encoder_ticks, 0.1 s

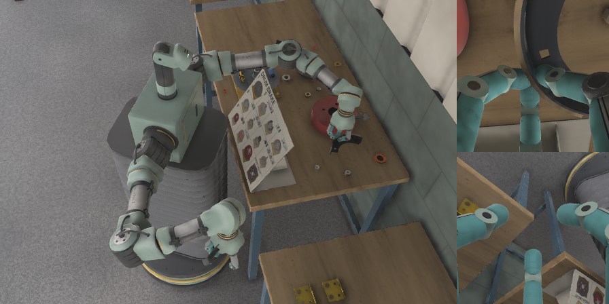R joints 133 75 -109 106 -127 139 28, 379 -451 271, 0 0 -100, -64 77 0, 50, tips 0 -33 147, 29 16 147, -28 17 147. L joints 102 25 -116 58 -98 94 -37, 639 234 115, 1 0 -100, 79 -61 0, 1, tips 0 11 145, 5 -6 143, -4 -6 143. Torso joints 332. Base. Camera 547 -989 1518, -18 58 -80, 96 29 0
3564,2900,804,3251,607,3630,2371,50,0,-33,147,29,16,147,-28,17,147,3212,2327,730,2709,935,3115,1628,1,0,11,145,5,-6,143,-4,-6,143,332,0,0,2048

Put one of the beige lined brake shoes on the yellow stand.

3563,2900,804,3250,607,3629,2371,50,0,-33,147,28,17,147,-28,17,147,3245,2366,737,2798,918,3129,1913,48,0,-25,117,-31,18,102,31,18,102,332,0,0,2048
